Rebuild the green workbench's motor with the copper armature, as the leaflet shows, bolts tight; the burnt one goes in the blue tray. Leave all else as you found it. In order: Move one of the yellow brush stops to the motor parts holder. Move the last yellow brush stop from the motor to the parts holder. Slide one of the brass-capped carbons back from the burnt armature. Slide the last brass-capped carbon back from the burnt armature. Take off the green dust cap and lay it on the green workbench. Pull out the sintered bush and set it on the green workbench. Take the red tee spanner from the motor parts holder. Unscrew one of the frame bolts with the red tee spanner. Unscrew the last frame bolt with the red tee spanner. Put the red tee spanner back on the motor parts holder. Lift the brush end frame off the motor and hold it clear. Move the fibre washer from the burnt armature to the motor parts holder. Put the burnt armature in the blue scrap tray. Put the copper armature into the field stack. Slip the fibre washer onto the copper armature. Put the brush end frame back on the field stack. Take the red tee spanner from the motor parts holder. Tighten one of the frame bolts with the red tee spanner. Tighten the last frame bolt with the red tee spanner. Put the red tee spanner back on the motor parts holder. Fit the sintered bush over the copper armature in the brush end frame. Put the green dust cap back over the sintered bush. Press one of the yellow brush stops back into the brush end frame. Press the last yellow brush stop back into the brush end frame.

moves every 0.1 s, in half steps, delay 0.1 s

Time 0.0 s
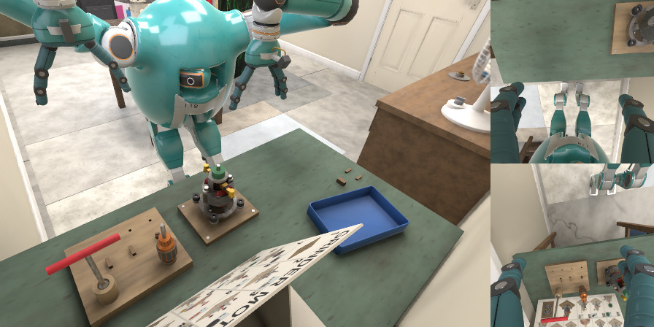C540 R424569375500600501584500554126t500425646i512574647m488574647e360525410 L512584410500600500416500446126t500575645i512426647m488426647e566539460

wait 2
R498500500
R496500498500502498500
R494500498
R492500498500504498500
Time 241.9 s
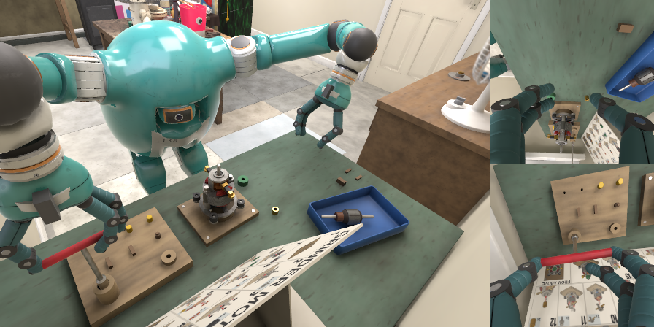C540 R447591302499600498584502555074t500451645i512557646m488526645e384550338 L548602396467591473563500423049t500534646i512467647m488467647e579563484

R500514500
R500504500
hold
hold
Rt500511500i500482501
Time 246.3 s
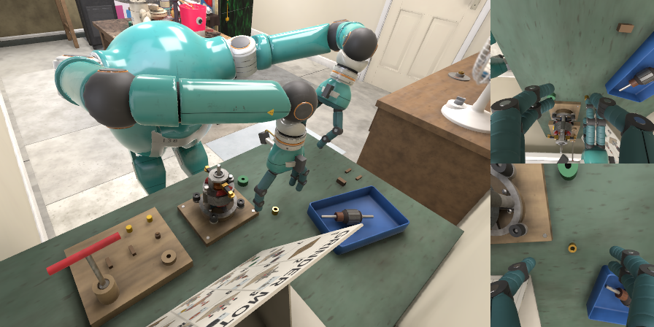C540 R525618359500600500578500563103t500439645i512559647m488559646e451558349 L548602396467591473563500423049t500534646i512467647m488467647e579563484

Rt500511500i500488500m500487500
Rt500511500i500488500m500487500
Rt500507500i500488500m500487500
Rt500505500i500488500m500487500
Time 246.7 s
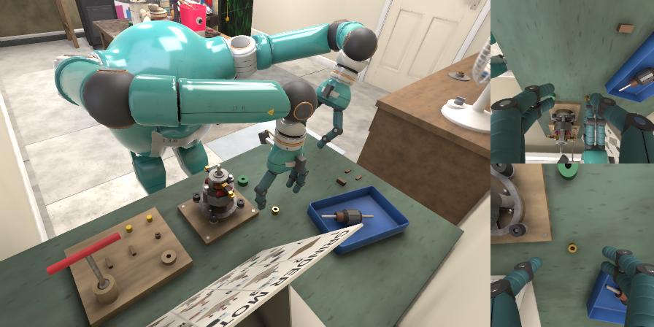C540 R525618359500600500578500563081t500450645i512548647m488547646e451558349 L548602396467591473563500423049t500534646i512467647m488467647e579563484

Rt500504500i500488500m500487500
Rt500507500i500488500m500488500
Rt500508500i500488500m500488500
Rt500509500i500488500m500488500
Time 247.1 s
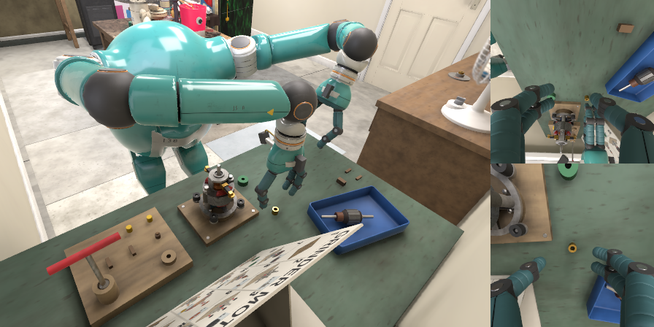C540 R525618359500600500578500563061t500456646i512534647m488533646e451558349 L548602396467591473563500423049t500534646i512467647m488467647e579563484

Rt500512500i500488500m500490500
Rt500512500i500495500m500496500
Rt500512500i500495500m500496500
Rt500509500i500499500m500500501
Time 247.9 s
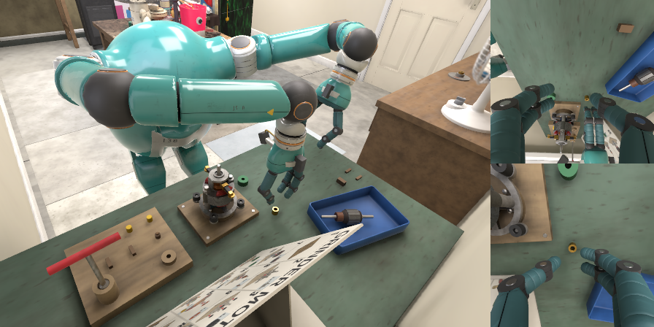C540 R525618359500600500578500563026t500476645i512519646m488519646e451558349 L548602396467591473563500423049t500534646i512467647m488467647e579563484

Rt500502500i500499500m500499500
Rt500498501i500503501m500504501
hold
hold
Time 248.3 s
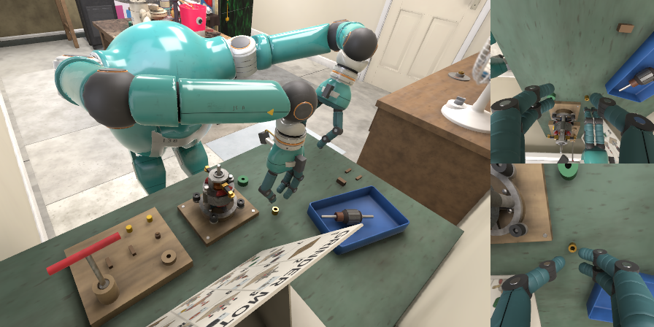C540 R525618359500600500578500563020t500480645i512518646m488518646e451558349 L548602396467591473563500423049t500534646i512467647m488467647e579563484

hold
hold
R499520497
R497540497
R497544497e498518493
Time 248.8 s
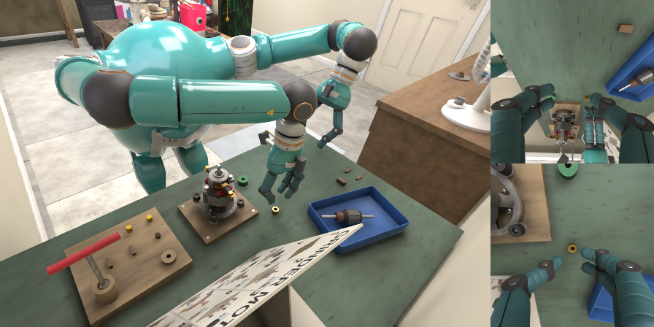C540 R525620359500600500578500563024t500479645i512520646m488520647e451559349 L548602396467591473563500423049t500534646i512467647m488467647e579563484

R496540499e497512495
R497532501
R500526500
R502514501
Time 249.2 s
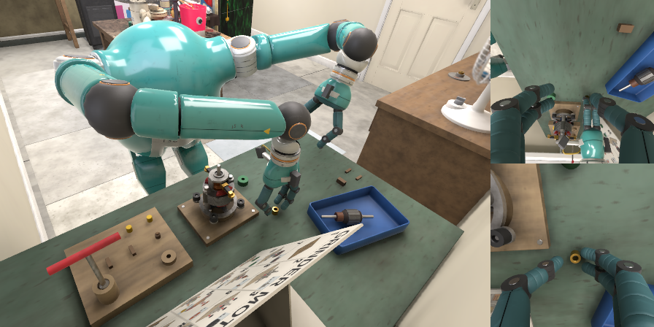C540 R524629358500600500578500563024t500479645i512520646m488520647e450563348 L548602396467591473563500423049t500534646i512467647m488467647e579563484

hold
hold
Rt500504500i500496500m500496500
Rt500505500i500495500m500495500
hold
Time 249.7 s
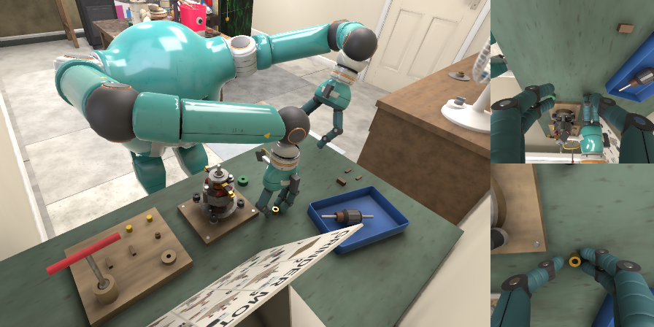C540 R525631358500600500578500563021t500480645i512519647m488519647e451564348 L548602396467591473563500423049t500534646i512467647m488467647e579563484

Rt500505500i500495500m500495500
Rt500505500i500495500m500495500
Ri500495500m500495500
Rt500505500i500495500m500495500
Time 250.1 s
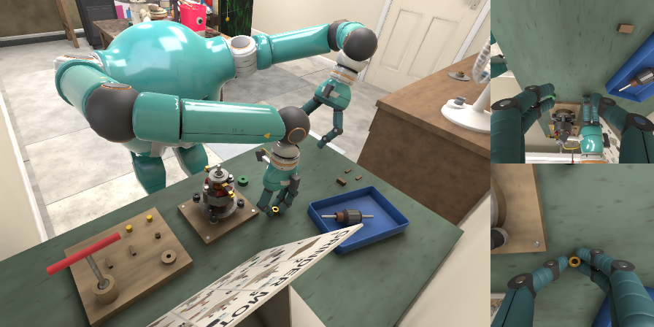C540 R525630358500600500578500563010t500486645i512513647m488513647e451564348 L548602396467591473563500423049t500534646i512467647m488467647e579563484

Rt500499500i500495500m500499500
Rt500503499i500498499m500498499
Rt500506497i500497498m500496498
Rt500506497i500499498m500497498
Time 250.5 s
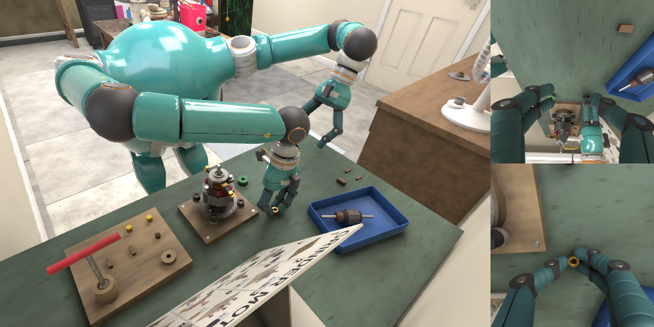C540 R525630358500600500578500563008t500486646i512510647m488512647e451564348 L548602396467591473563500423049t500534646i512467647m488467647e579563484

Rt500505498i500498499m500497499
Rt500504499i500497499
Rm500496499
hold
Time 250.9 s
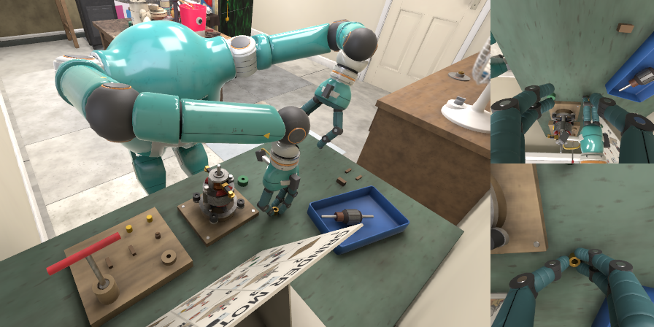C540 R525630358500600500578500563007t500488645i512511646m488512647e451564348 L548602396467591473563500423049t500534646i512467647m488467647e579563484

R500498500
R500482500
R496462499
R484446497t500505498
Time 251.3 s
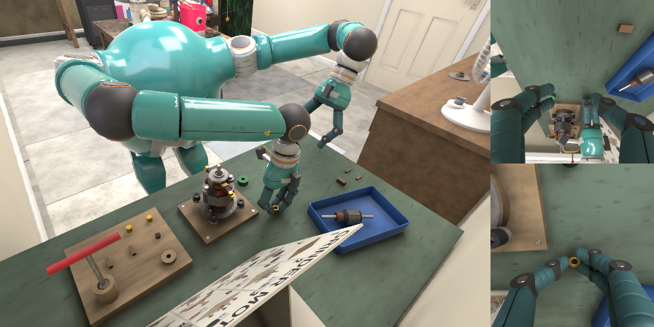C540 R525629358500600500578500563006t500488645i512511646m488512647e451563348 L548602396467591473563500423049t500534646i512467647m488467647e579563484

R468436495
R448422493m500495498e447452482
R434414490i500496499e434444482
R429410491502500501500e431446485
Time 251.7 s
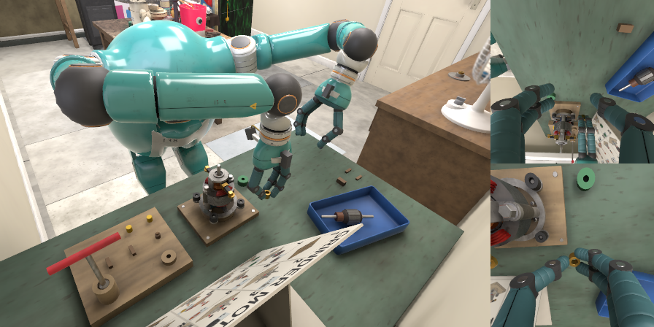C540 R516612357501600499578500563006t500488645i512511646m488512647e443555345 L548602396467591473563500423049t500534646i512467647m488467647e579563484

R429412491t500505498
R429414491
R432426490
R440454490
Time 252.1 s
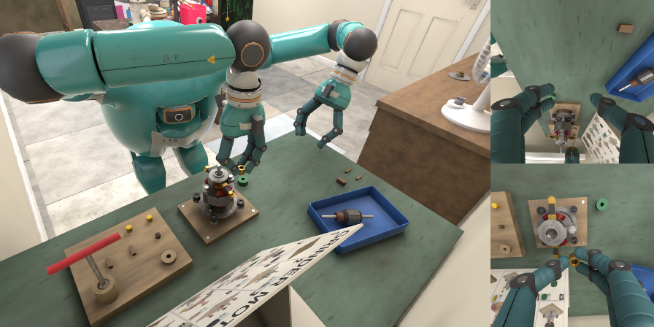C540 R500593355501600500578499563006t500488645i512511647m488512646e428545342 L548602396467591473563500423049t500534646i512467647m488467647e579563484

R451480494
R474494495
R492498497
hold
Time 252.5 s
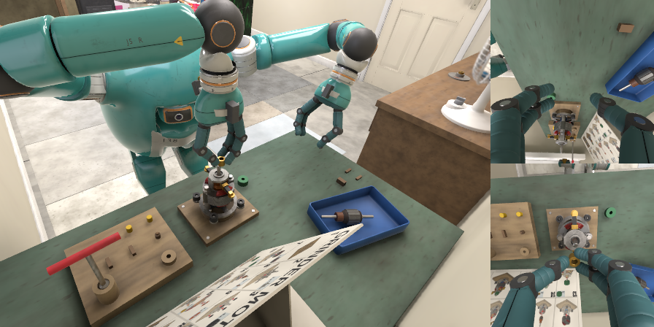C540 R492589353501600500578499563006t500488645i512511647m488512646e419543341 L548602396467591473563500423049t500534646i512467647m488467647e579563484

hold
R494510513499502502500
R489518521499504502500
R492518516e494498500
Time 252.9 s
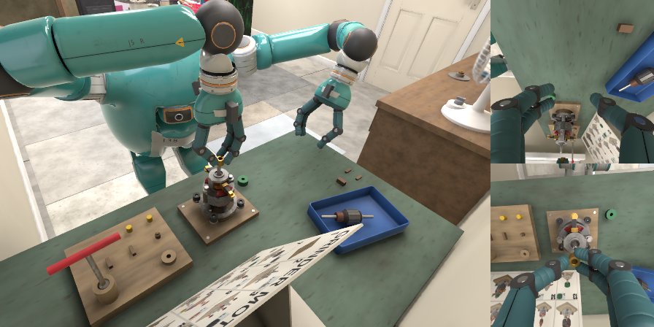C540 R491590355499600500578500562006t500488645i512511647m488512646e419543341 L548602396467591473563500423049t500534646i512467647m488467647e579563484

R497516508500502500500
R499512504
R500510500
hold
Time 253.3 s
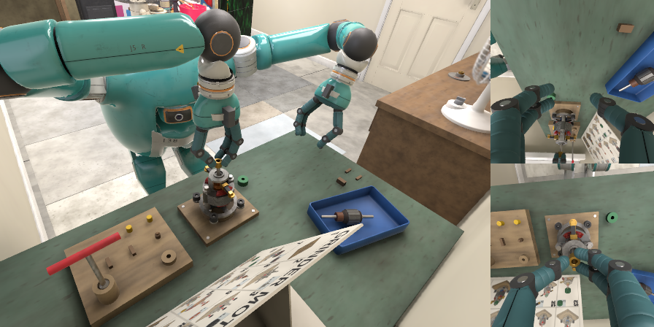C540 R490593357499600500579501561006t500488645i512511647m488512646e418543340 L548602396467591473563500423049t500534646i512467647m488467647e579563484

hold
hold
R500514500
R500526500
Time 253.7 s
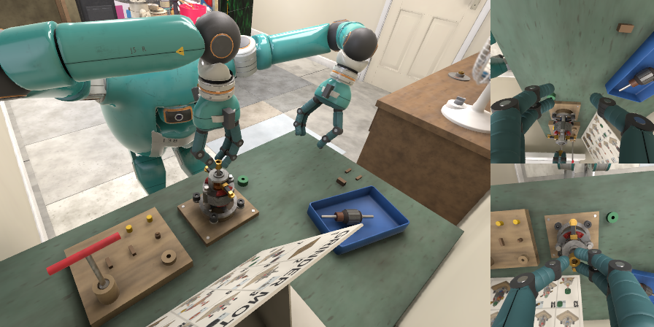C540 R490594357499600500579501561006t500488645i512511647m488512646e418543340 L548602396467591473563500423049t500534646i512467647m488467647e579563484

R500526500
R500518500
hold
hold
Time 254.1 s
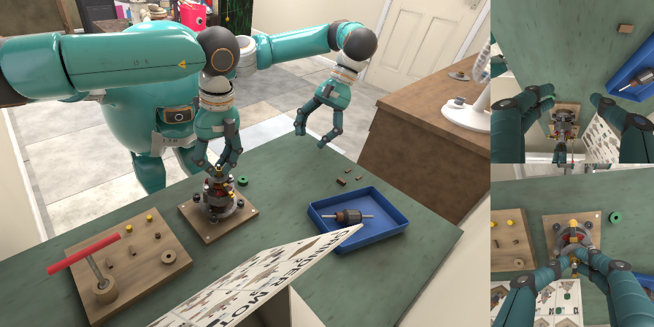C540 R490599357500600500579500561006t500488645i512511647m488512646e418546339 L548602396467591473563500423049t500534646i512467647m488467647e579563484

hold
hold
Rt500503499i500498499m500498499
Rt500499500i500499500m500499500
Rt500498500i500502500m500501500
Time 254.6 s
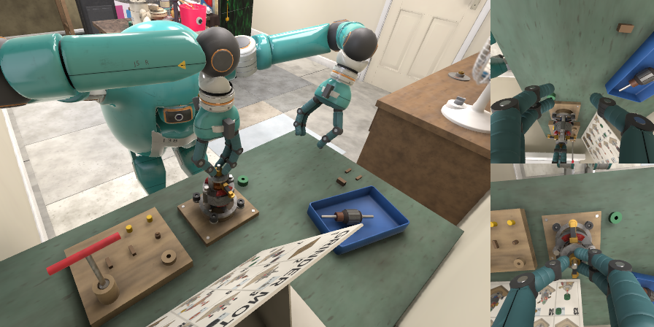C540 R490599357499600500579501561006t500488645i512511647m488512647e418546339 L548602396467591473563500423049t500534646i512467647m488467647e579563484

Rt500497500i500503500m500503500
R500502500t500497500i500505500m500504500
Rt500493500i500510500m500509500
Rt500490500i500515500m500514500
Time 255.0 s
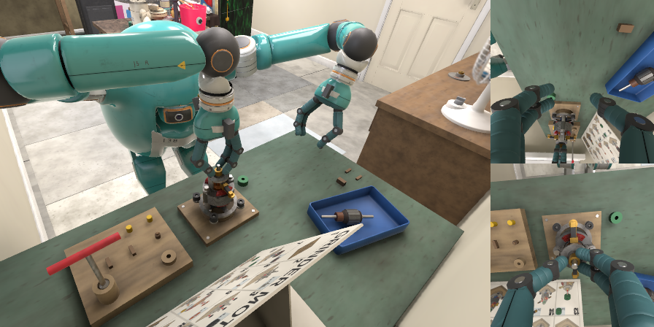C540 R490599357499600500579501561012t500485645i512513646m488515646e418546339 L548602396467591473563500423049t500534646i512467647m488467647e579563484

Rt500491500m500513500
Ri500506500m500505500
Ri500501500
R500494500i500498500m500498500
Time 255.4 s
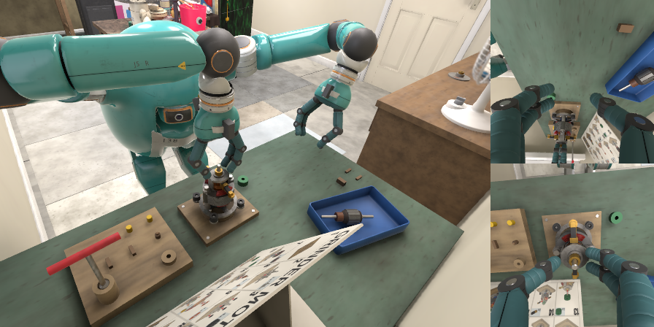C540 R490599357499600500579501561034t500475645i512526646m488526646e418546339 L548602396467591473563500423049t500534646i512467647m488467647e579563484

R500482500
R500470500i500499500
R500460500
R504460508500494500500e506478513
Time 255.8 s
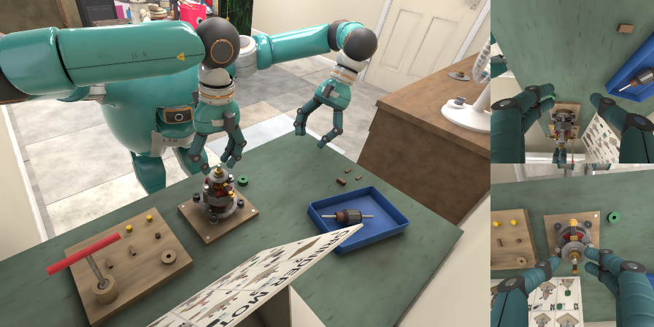C540 R490595357499600500579501561033t500475645i512524646m488525646e418545340 L548602396467591473563500423049t500534646i512467647m488467647e579563484

R512470521500480500500
R524488542500462500500
R536508561500442500500
R542540569500434500500
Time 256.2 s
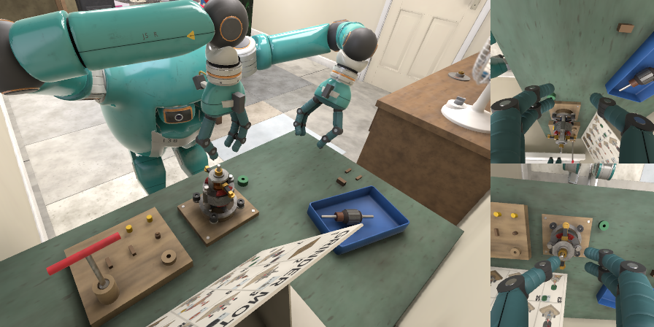C540 R494590363500600500564500577033t500475645i512524646m488525646e421542342 L548602396467591473563500423049t500534646i512467647m488467647e579563484

R539572566500438500500e556532504
R533592558501446498500e550538502
R529598550501450498500e548546501
R524588542501458498500e542546501
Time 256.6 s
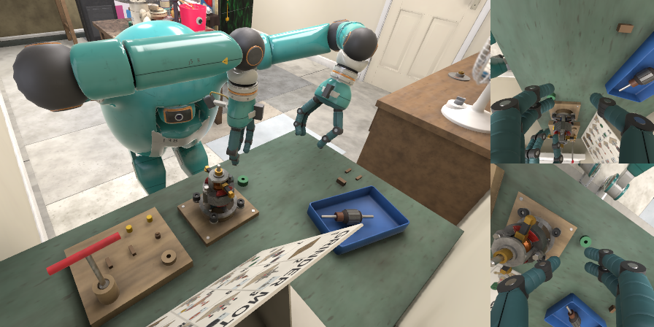C540 R501603376500600500529500596033t500475645i512524646m488525646e434548343 L548602396467591473563500423049t500534646i512467647m488467647e579563484

R517566531500470500500e531536502
R511540518500482500500e518522502
R504518508
hold
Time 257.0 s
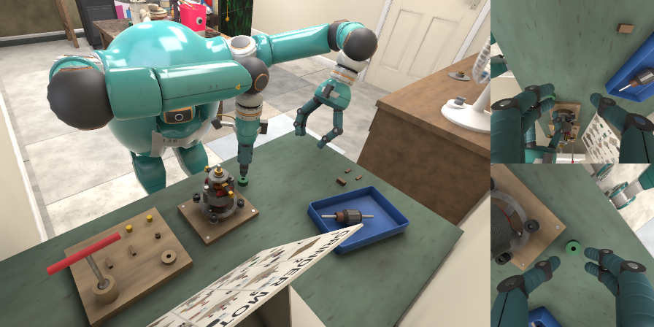C540 R505619383500600500504500600033t500475645i512524646m488525646e441556344 L548602396467591473563500423049t500534646i512467647m488467647e579563484

R500498500
hold
hold
R500518500t500498500i500502500m500501500
R501538498
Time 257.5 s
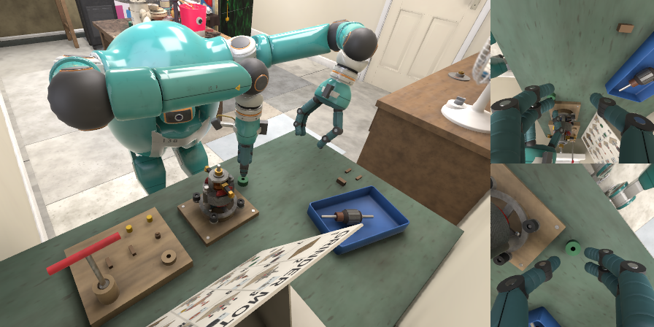C540 R506619383500600500504500600033t500475645i512525646m488525646e441556344 L548602396467591473563500423049t500534646i512467647m488467647e579563484

R499544497
R498540499
R500532500
R500526500
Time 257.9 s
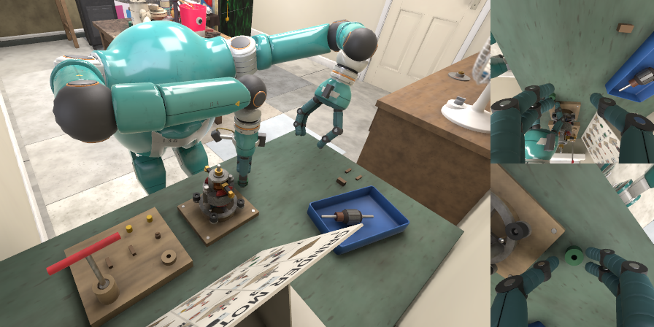C540 R505628383500600500504500600036t500473645i512526646m488526646e442561343 L548602396467591473563500423049t500534646i512467647m488467647e579563484

R500514500
hold
R500500500
hold
Rt500504500i500496500m500496500
Rt500505500i500495500m500495500
Rt500505500
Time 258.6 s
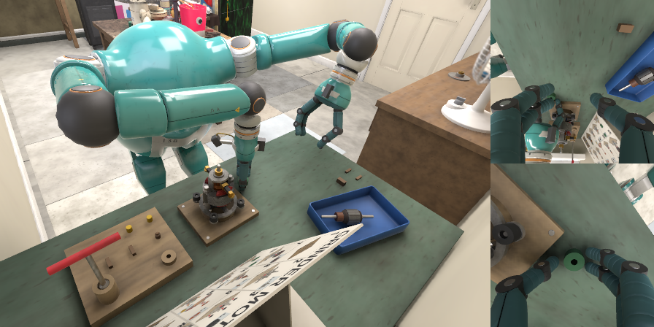C540 R505630383500600500504500600035t500473645i512526646m488525646e443563342 L548602396467591473563500423049t500534646i512467647m488467647e579563484

Rt500505500i500495500m500495500
Rt500505500i500495500m500495500
Rt500505500i500495500m500495500
Rt500499500i500498500m500501500
